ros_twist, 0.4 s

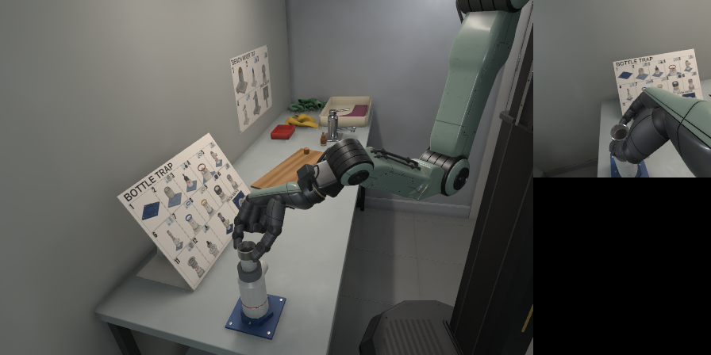R 603 279 195, 45 50 -74, 75 -67 0, 20, tips 21 29 149, 20 82 150, 8 54 76, -13 52 67. Base. Camera 487 779 617, 11 -88 -47, -99 -7 -10

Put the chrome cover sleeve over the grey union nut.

twist: {linear: {x: 0.001, y: 0.001, z: -0.055}, angular: {x: 0.00, y: 0.00, z: 0.00}}
gripper: {position: 0.005}
thumb: {thumb_x: 0.000, thumb_y: 0.000, thumb_z: 0.000}
index: {index_x: 0.000, index_y: 0.000, index_z: 0.000}
middle: {middle_x: 0.000, middle_y: 0.000, middle_z: 0.000}
ring: {ring_x: 0.000, ring_y: 0.000, ring_z: 0.000}
cmd_vel: {linear: {x: 0.000, y: 0.000}, angular: {z: 0.000}}
